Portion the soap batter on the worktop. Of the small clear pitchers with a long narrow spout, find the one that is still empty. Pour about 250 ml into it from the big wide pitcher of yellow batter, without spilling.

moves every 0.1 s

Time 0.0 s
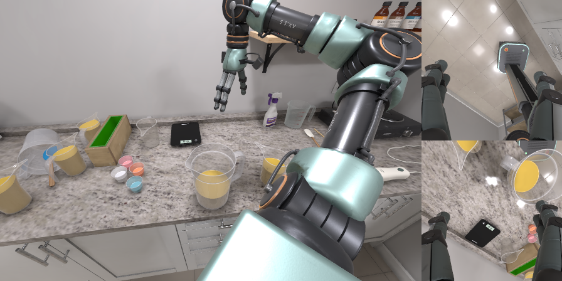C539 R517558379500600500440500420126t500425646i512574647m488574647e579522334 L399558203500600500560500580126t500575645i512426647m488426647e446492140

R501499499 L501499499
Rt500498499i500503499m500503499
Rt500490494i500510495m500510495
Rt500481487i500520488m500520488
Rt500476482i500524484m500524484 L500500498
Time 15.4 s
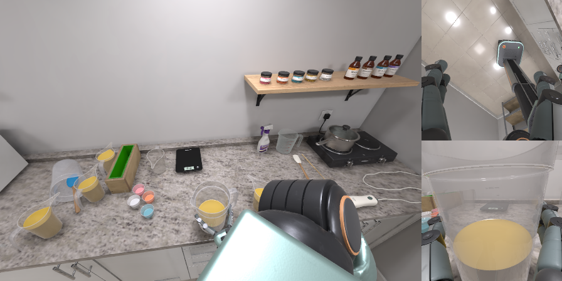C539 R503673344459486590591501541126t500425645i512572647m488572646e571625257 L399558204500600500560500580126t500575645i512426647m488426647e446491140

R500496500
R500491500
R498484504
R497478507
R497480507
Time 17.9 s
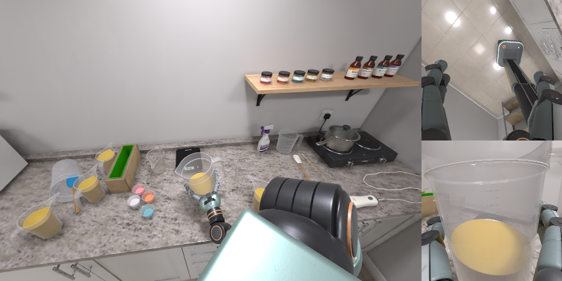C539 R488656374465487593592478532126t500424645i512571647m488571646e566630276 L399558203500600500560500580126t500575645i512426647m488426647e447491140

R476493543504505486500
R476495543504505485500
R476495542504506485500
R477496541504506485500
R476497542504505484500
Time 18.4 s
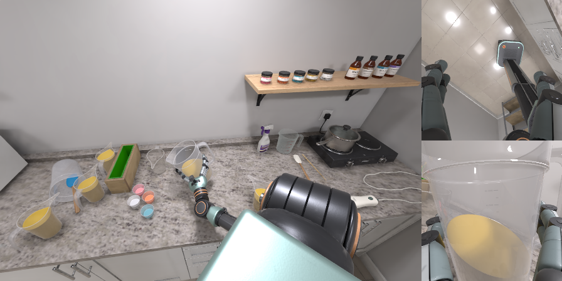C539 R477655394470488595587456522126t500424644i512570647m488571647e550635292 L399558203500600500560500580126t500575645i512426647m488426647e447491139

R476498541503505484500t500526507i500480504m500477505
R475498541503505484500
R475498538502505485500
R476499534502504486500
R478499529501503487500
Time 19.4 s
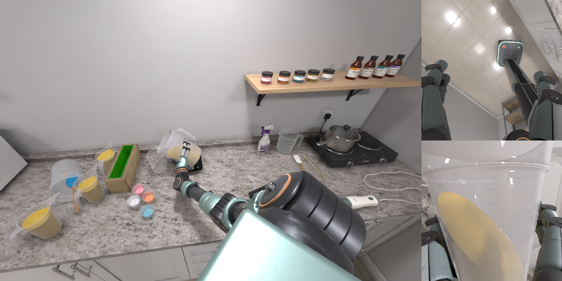C539 R454658426479493597563423509126t500422644i512569647m488569647e514625315 L399558203500600500560500580126t500575645i512426647m488426647e447492138

R498492499501500495500
R500491498501500495500t500530508i500479504
R501491498501500496500
R501493498501500496500
R501494498
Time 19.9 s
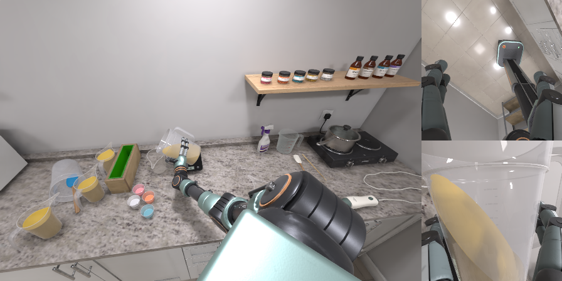C539 R453656427478494597558419508126t500422644i512569647m488569647e514626315 L399558203500600500560500580126t500575645i512426647m488426647e447492139

hold
hold
R501496498501500498500
hold
hold
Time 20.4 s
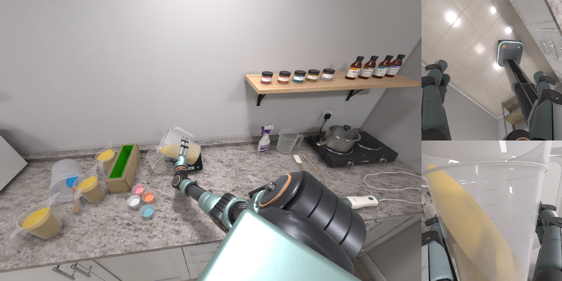C539 R453656427478494597557418508126t500422644i512569647m488569647e515626315 L399558203500600500560500580126t500575645i512426647m488426647e447492139

hold
hold
hold
R501494497
R501493496
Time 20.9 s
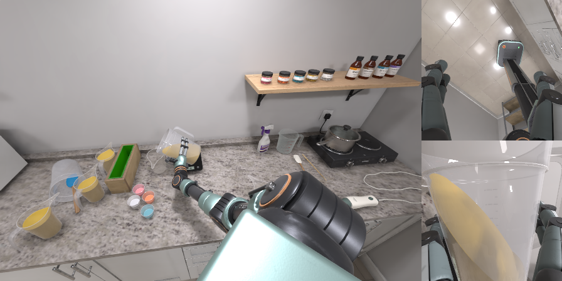C539 R453656427478494597557418508126t500422644i512569647m488569647e515626315 L399558203500600500560500580126t500575645i512426647m488426647e447492139

hold
hold
hold
hold
R501496498
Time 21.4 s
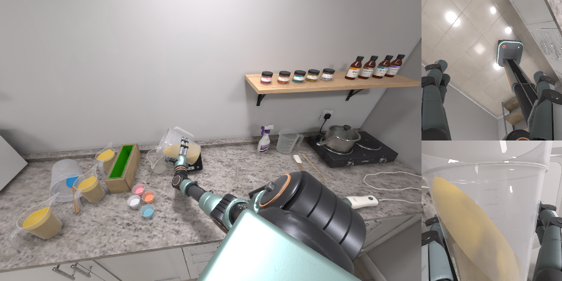C539 R453655426478494597557418508126t500422644i512569647m488569647e515626315 L399558203500600500560500580126t500575645i512426647m488426647e447492139

hold
hold
hold
hold
R501495498500500498500
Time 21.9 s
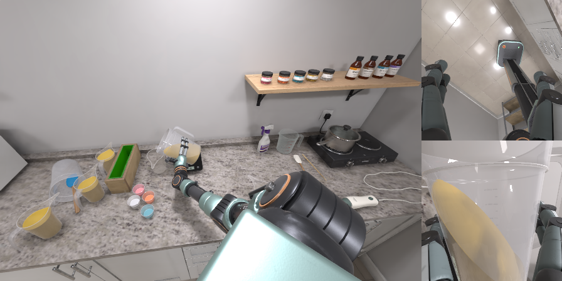C539 R453655426478494597557418508126t500422644i512569647m488569647e515626315 L399558203500600500560500580126t500575645i512426647m488426647e447492139

hold
R501493498501500497500
R500491498502500495500
R500490498501500494500
R499490498501500494500
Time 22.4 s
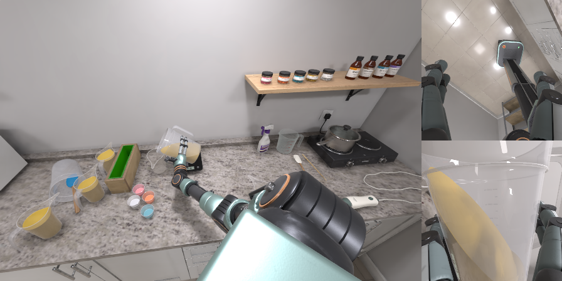C539 R453654426478495597553415508126t500422644i512569647m488569647e517627314 L399558203500600500560500580126t500575645i512426647m488426647e447492139

R499490498501500494500
R499490498501500494500
R500490498501500494500
R500491498501500495500
hold
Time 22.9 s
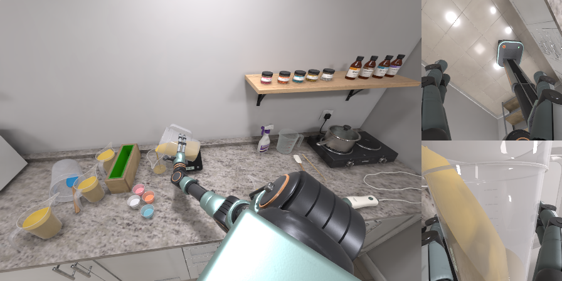C539 R453651426478497597545411507126t500422644i512569647m488569647e518627314 L399558203500600500560500580126t500575645i512426647m488426647e447492139

R500495497501500498500
R500495498501500498500
hold
R501495498
hold
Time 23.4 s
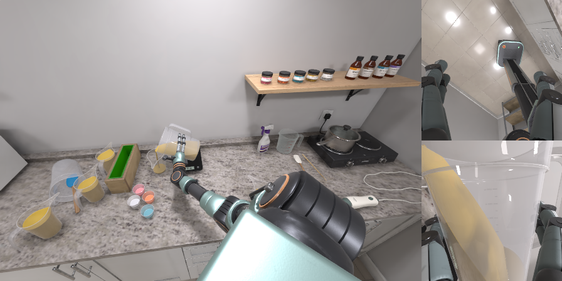C539 R452651426478497597544410507126t500422644i512569647m488569647e518627314 L399558203500600500560500580126t500575645i512426647m488426647e447492139

hold
hold
hold
hold
hold
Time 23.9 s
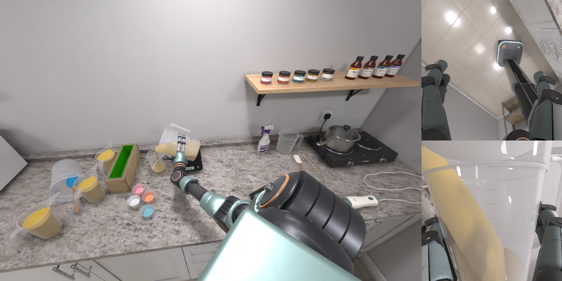C539 R452651426478497597544410507126t500422644i512569647m488569647e518628314 L399558203500600500560500580126t500575645i512426647m488426647e447492139

hold
hold
hold
hold
hold
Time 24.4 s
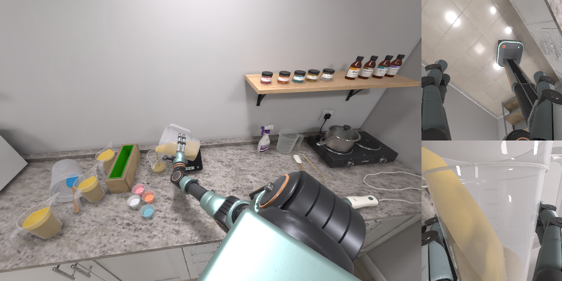C539 R452651426478497597544410507126t500422644i512569647m488569647e518628314 L399558203500600500560500580126t500575645i512426647m488426647e447492139

hold
hold
hold
R500495498501500498500
hold
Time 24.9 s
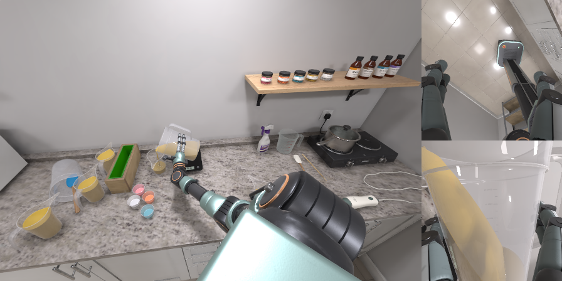C539 R452650426478497597543410507126t500422644i512569647m488569647e518628314 L399558203500600500560500580126t500575645i512426647m488426647e447492139

R500495498501500498500
R501496498
hold
hold
hold
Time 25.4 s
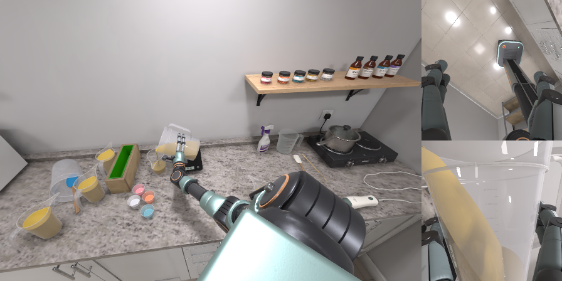C539 R452650426478497597542410507126t500422644i512569647m488569647e518628314 L399558203500600500560500580126t500575645i512426647m488426647e447492139

hold
hold
hold
R501496498
hold
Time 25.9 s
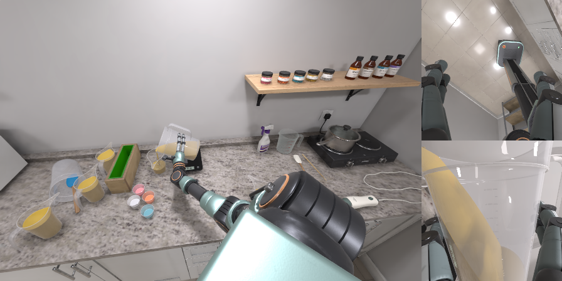C539 R452650426478497597542410507126t500422644i512569647m488569647e518628314 L399558203500600500560500580126t500575645i512426647m488426647e447492139

hold
hold
hold
hold
hold
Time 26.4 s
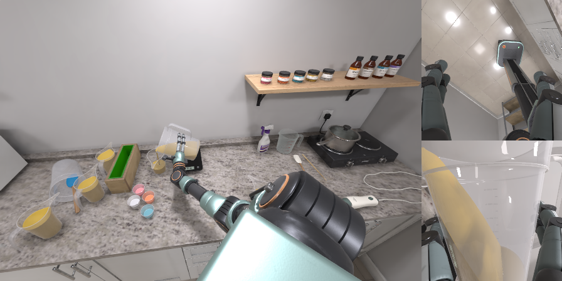C539 R452650426478497597542410507126t500422644i512569647m488569647e518628314 L399558203500600500560500580126t500575645i512426647m488426647e447492139

hold
hold
hold
hold
hold
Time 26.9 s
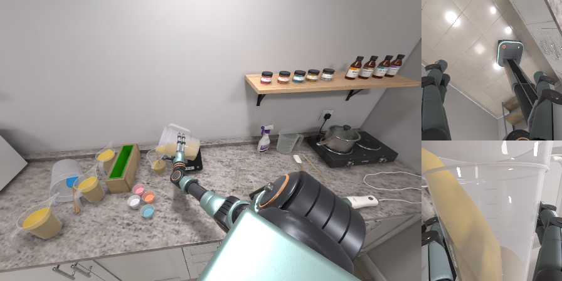C539 R452650426478497597542410507126t500423644i512569647m488569647e518628314 L399558203500600500560500580126t500575645i512426647m488426647e447492139

hold
hold
hold
hold
hold
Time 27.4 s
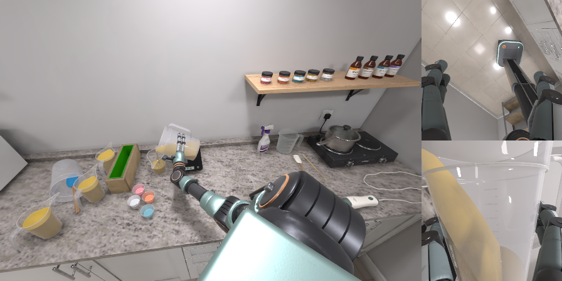C539 R452650426478497597542410507126t500423644i512569647m488569647e518628314 L399558203500600500560500580126t500575645i512426647m488426647e447492139

hold
hold
R502498499500500501500
R502501498500500503500
R502502498500500504500
